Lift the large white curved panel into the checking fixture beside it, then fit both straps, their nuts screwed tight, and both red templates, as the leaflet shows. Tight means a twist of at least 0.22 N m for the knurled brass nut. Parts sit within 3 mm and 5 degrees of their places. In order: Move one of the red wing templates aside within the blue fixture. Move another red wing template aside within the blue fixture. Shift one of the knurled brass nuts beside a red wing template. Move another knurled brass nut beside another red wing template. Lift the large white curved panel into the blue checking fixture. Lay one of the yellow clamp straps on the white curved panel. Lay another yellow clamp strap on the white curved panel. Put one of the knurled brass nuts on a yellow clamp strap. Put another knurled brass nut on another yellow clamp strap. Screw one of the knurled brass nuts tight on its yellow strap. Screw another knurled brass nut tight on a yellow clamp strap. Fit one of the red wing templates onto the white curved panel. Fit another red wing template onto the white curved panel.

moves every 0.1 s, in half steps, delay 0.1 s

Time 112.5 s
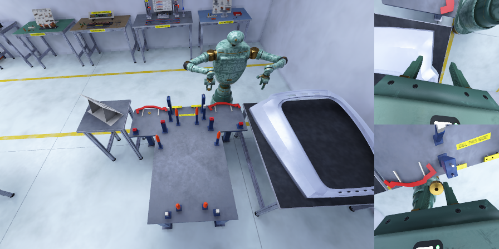C553 R549787584500600500400500502033e491739627 L689787588500600500504500600067e744741635

hold
hold
hold
hold
R528534500
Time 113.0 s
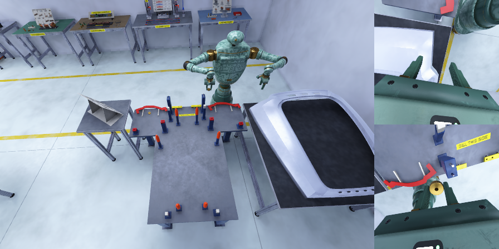C553 R549787584500600500400500502033e491739627 L689787588500600500504500600067e744741635

R556572500500498500500
R570588499500496500500
R570588499
R569588500498498499500
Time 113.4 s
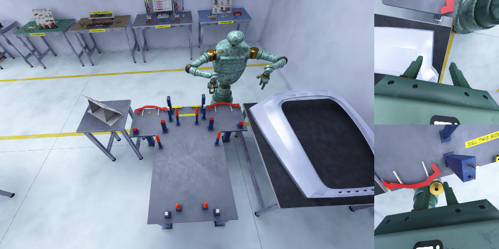C553 R560801583500600500400500500033e496745621 L689787588500600500504500600067e744741635

R569588500498496499500
R569588500
R569588500498498499500
R569588500498498499500
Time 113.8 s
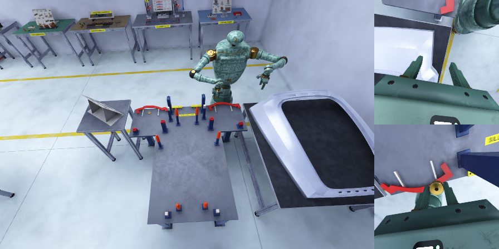C553 R575820583500600500400500499033e506756613 L689787588500600500504500600067e744741635

R569588500498496499500
R569588500
R569588500498496499500
R569588500
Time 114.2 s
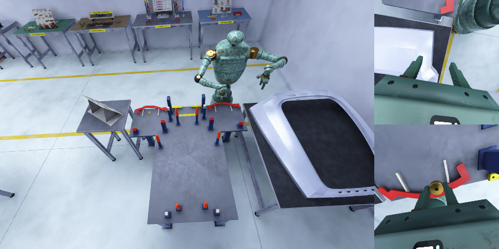C553 R589838583500600500400500497033e520768608 L689787588500600500504500600067e744741635

R563584499498498499500
R548580500498498499500
R531574502
R513562501
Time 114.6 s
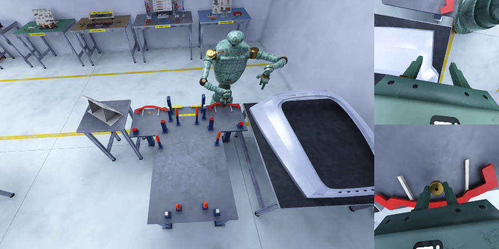C553 R601856583500600500400500495033e534779608 L689787588500600500504500600067e744741635

R504552500
R500538500
R501526503500498500527
R499512502
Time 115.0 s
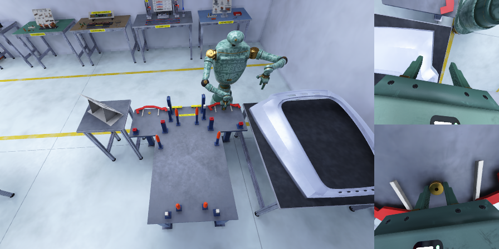C553 R602866583500600500400500495035e539785611 L689787588500600500504500600067e744741635

hold
R500500500
R500500500
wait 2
R500464500500502500500 L499498502500472500500
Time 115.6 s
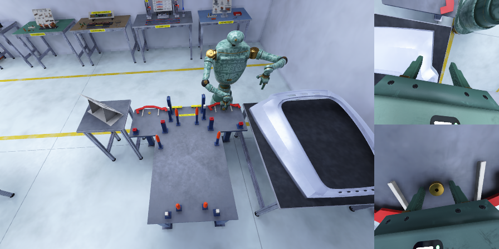C553 R602868583500600500400500494060e540786611 L689787588500600500504500600067e744741635

R500428500 L499498502500442500500
R491410499500498500500 L498498503500430500500
R476412502500492500500 L498498503498430499500
R457412503500486500500 L496498502498430499500
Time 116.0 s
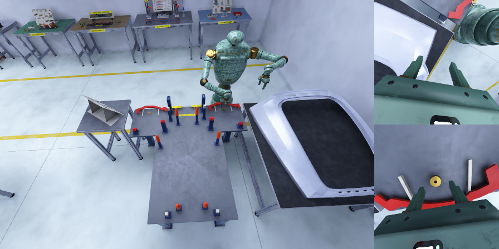C553 R600854583500600500400500494060e536781609 L689787589500600500465500594067e744739635

R442414501502482501500 L496498502499430502500
R435412502502480501500 L497498501499430502500
R434412503502478501503 L499500502500434500500
R431412504502478501500 L499498502500458500500
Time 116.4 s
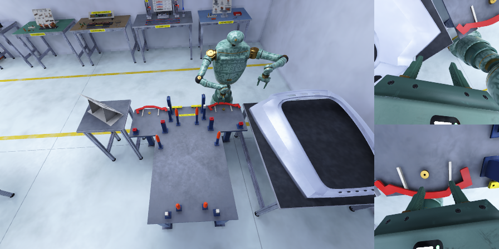C553 R588836583501600499402500481062e522770608 L689787589500600500424500565067e744737635

R429414503502478501500 L499498502
R429412503502478501500
R431412504503478502503 L499500502500500500500
R432412502503478502500
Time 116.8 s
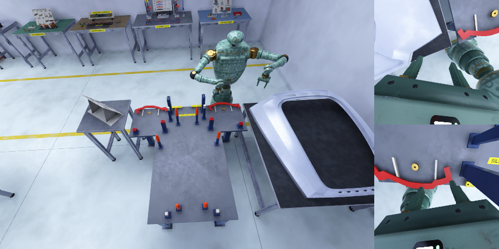C553 R574818584500600499406500465066e508758612 L689786589500600500416500555067e744736635

R432414502502478501500
R431414504502478501500 L502498501
R431412504502478501500
R431412504502478501500
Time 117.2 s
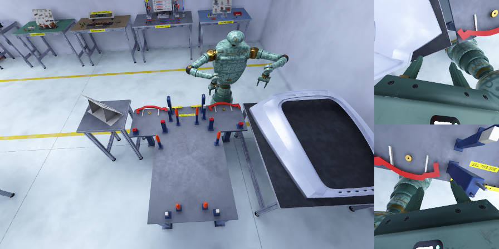C553 R559800584500600499413500451066e497747620 L689786589500600500416500554067e744736635

R436418503502478501500
R460448502502486501500
R483480502
L500500500
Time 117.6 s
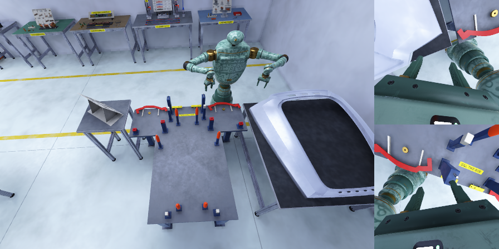C553 R549787584500600499420500440066e491739628 L689786589500600500416500554067e744736636

hold
hold
B500504500
B500511500
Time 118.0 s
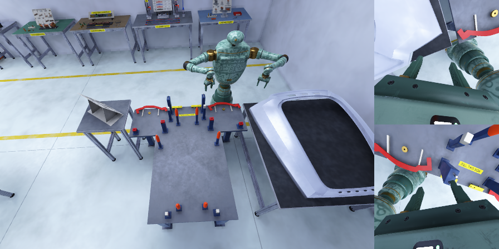C553 R549787584500600500420500440066e490739628 L689786589500600500416500554067e744736635

B500520500
R506496501500500500500 B500528499
B500535499
B500541499
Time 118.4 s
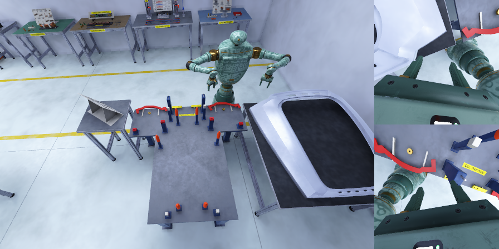C553 R558786585500600500420500441066e498739628 L698786589500600500416500555067e752736636

B500547499
B499551499
B499555499
B500558499
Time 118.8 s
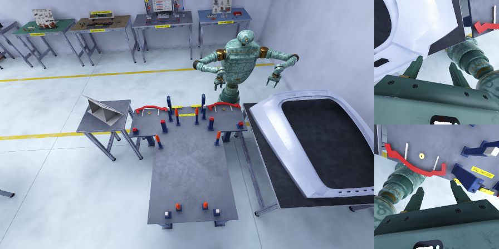C553 R578786586500600500419500441066e517739629 L718786590500600500416500555067e771736636

B500559499
B500559499
B500558499
B499554499
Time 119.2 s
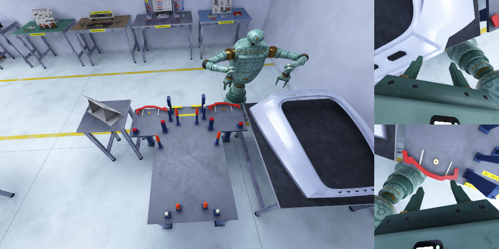C553 R602786587500600500419500441066e541739630 L742787590500600500417500555067e795736636

B499551499
B500546499
B500541499
B500534499
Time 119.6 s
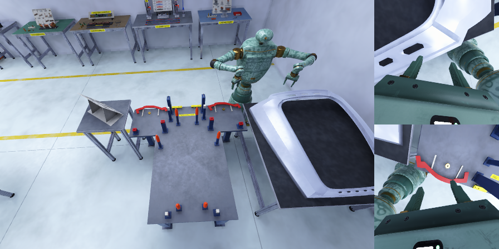C553 R623786588500600500419500441066e562739632 L763786591500600500417500555067e816736637

B500527499
B500519500
B500510500
B500505500
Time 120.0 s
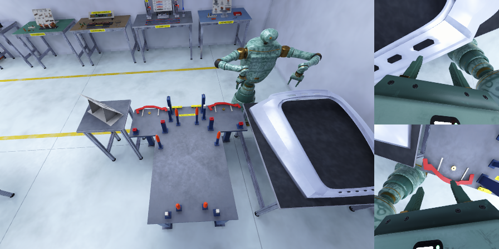C553 R633786588500600500419500441066e574739632 L773787591500600500417500555067e828736637

B502507500
B504515501
B507524501
B509533501
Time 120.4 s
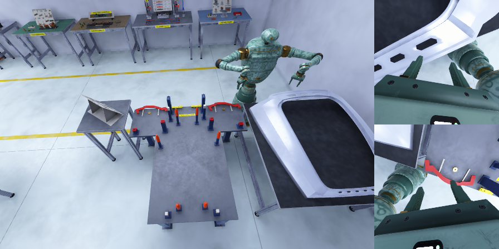C553 R637787587500600500419500441066e578739631 L777786590500600500417500555067e832736636

B510540501
B512547502
B514554502
B515559502
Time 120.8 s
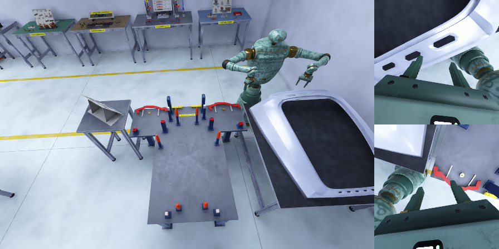C553 R655786583500600500419500441066e595739627 L795786586500600500416500555067e849736633

B516563502
B517567502
B518569502
B519570503
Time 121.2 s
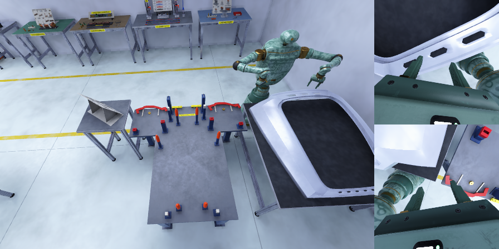C553 R683786576500600500420500440066e622739620 L823786580500600500416500555067e875736628

B519571503
B518570502
B517567502
B516564502
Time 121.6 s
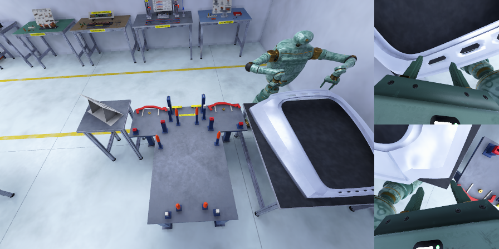C553 R714786569500600500420500440066e652739612 L854787574500600500416500554067e906736622

B515560502
B514554502
B513548502
B511541502
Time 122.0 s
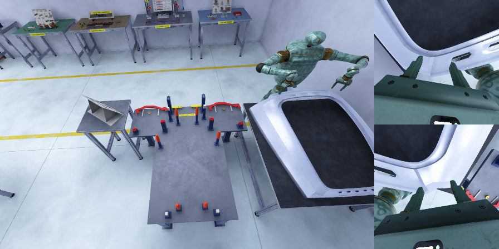C553 R740786563500600500420500439066e678739606 L879787569500600500415500553067e931736617

B508533501
B506525501
B504517501
hold
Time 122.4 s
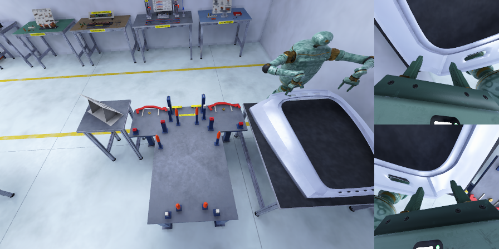C553 R753786560500600500421500439066e693739603 L893787567500600500415500553067e946736615

hold
hold
hold
hold
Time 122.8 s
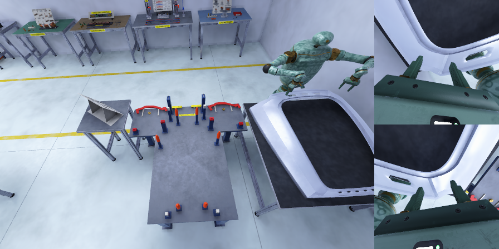C553 R753786560500600500421500439066e695739602 L893786567500600500415500553067e948736615

hold
hold
hold
hold
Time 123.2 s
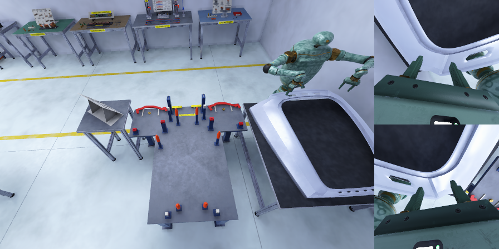C553 R754786560500600500421500439066e695739602 L893786567500600500415500553067e948736615

hold
R497510477498472515500 L506506485497528485500
R493522452498444531500 L510510467495556469500
R495528437498432540500 L511514456492568461500
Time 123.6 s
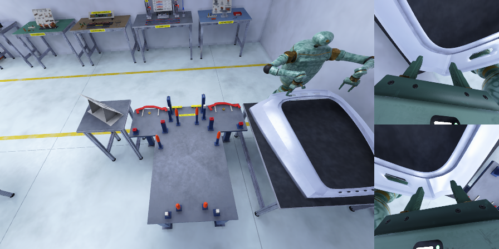C553 R753788557493600498430494429066e696740601 L894787565507600498423507564067e947736613

R495528437495432541500 L511514456492568461500
R494524439495432541500 L512512459493568459500
R493520440496432539500 L510510458492568461500
R494520439497432542500 L508512454491570460500
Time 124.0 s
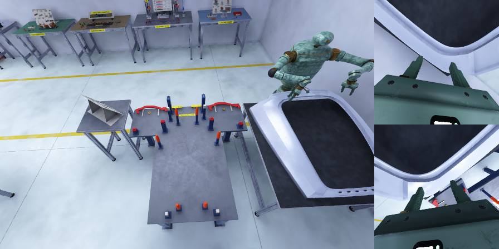C553 R752794544469594487475478406066e706743590 L897790556530594484467526591067e942738605

R495518440497434545494 L508512454493568459496
R492514442502442552500 L509510457501562454500
R490510446506452561495e552512465 L509510459507556448495
R489508447508458567500e556494463 L509510459512550442500
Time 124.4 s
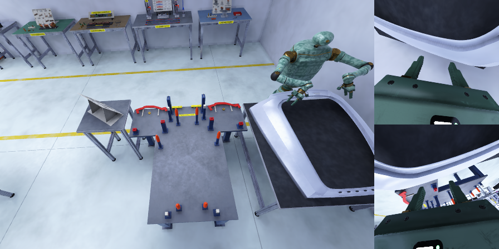C553 R750798532449580469526480405054e713750585 L898793546545582464521529593057e938744601

R489504447510458568494e550496469 L511510460515544437496
R488500449510458568500 L510508462517542434500
R490498453510458568495 L509508461517542434495
R494496455511458566500 L508508458519542435500
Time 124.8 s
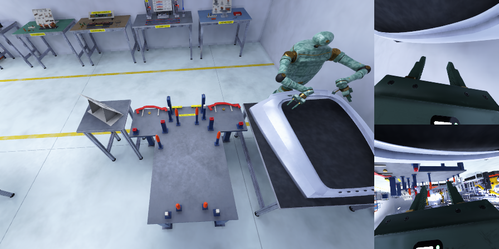C553 R748799521428552455556507418043e724751578 L900795537564561454557501582048e931748594

R498496455513458565500 L508508458519542435496
R499498458525458561500 L506506457521542436500
R501502462537460556500 L504506456522540437500
R502500464543460554500 L504508454532538440500
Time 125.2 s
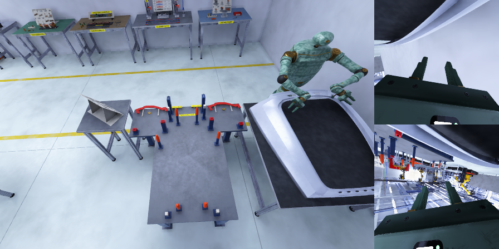C553 R747799512426527438567545441044e728754577 L902797528571537441570460559044e925752590

R505500468544460553500e505462491 L505508455542534443500
R506500469544460553500e505458491 L506508453546532444500
R505500471544462553500e497470498 L506508453548532445500
R505502471544462553500e486486504 L506508453547532446500
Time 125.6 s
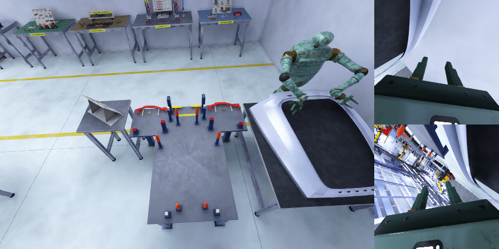C553 R748800505437522425553582479044e730747575 L903799518569525432554420525044e920748587

R504502472541466549500e483490506 L505506455545530450500e487480490
R503502483526478531500e488494505 L503504471528520468500e497496498
R503500495510490510500 L502502489511508488500
R501500503 L502500501
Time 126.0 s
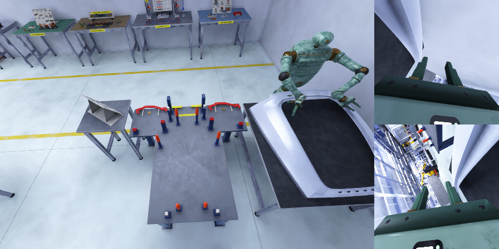C553 R749800500447523419529595508044e728744575 L903800510564523427530405496044e917745584

hold
hold
R500498500
hold
hold
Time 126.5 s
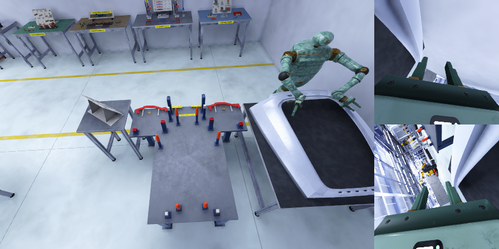C553 R749800500447524418529595509044e727744576 L903800510564524427530405495044e917745584

L501500503
R501498503
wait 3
R502530501 L498530499
R504560500e520548498 L496560500
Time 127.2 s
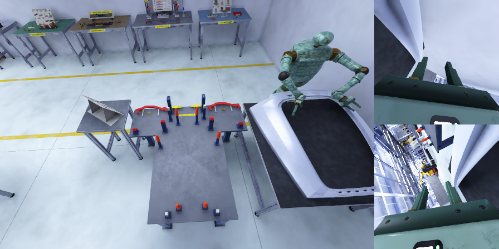C553 R749800500447524418529595509044e727744576 L903800511564524427530405495044e917745584

R507576500e522564501 L495576501
R509576501 L494574499500502500500e480560502
R508574502499500502500 L495574501e480562507
R507568504 L496568502
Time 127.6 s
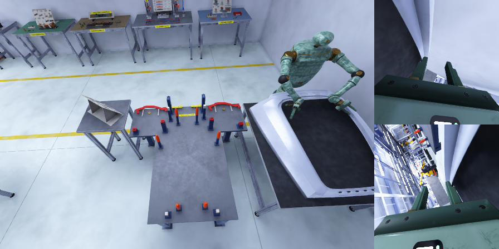C553 R750814500447524419529595509044e732755575 L902814510564524427530405495044e913754584

R505542503 L496542500
hold
hold
L501498503
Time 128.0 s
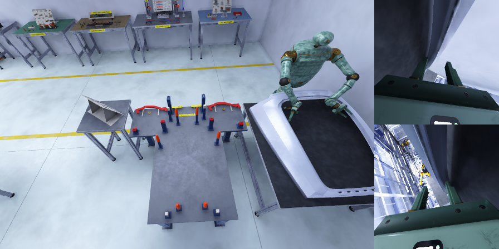C553 R751824500447523419529595508044e737761576 L902824510563524426530405495044e909762584

R498500499 L502502501
R490508490 L512510495
R480516482503498499500e495512504 L522518490
R477518480e493518508 L528518484
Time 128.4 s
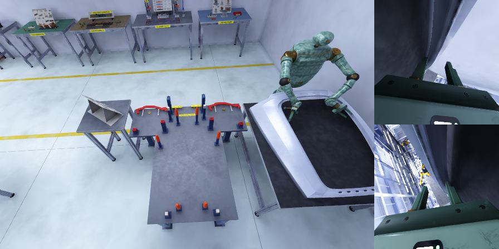C553 R750824499447523419529595508044e737762576 L903825510563524426530405495044e909762584

R478514478 L527514481e502518508
R482508476 L524510479e500518507
R483506477 L523510481500500500500
R484506475 L520506477
